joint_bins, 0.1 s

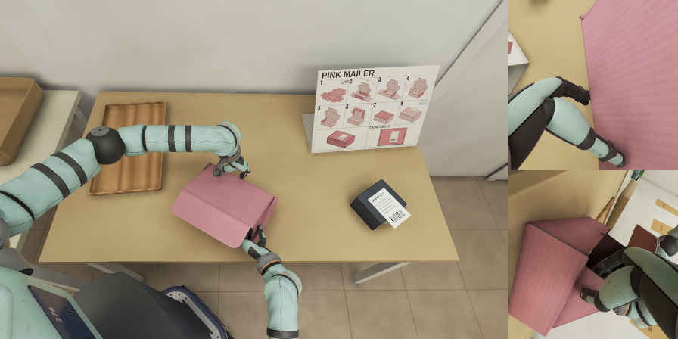R joints 24 32 -31 101 95 -44 -113, 490 -41 100, 81 45 -38, -49 87 0, 1, tips 13 33 102, 18 47 104, 4 47 104. L joints 69 34 -61 67 95 -91 29, 563 141 89, -30 34 -89, -68 58 45, 81, tips 12 8 104, 18 -85 106, 3 -87 105. Torso joints 282. Base. Camera 273 -190 897, 39 31 -87, 67 -74 4

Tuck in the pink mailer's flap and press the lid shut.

128 129 128 129 128 128 129 17 128 127 128 128 129 128 128 129 128 128 128 128 128 128 128 128 255 128 128 128 128 128 128 128 128 128 128 128 128 128
